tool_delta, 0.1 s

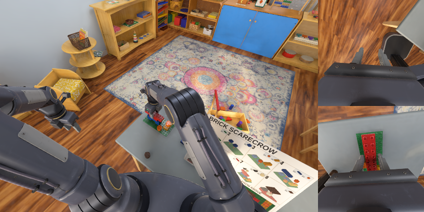R -26 686 482, 0 100 1, 60 0 80, 42. L -414 580 321, 0 100 0, 98 0 -19, 45. Base. Camera 767, 0 78 62, 100 0 0

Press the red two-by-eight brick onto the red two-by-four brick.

R500500499500500500500 L500500500500500500500 B500500500
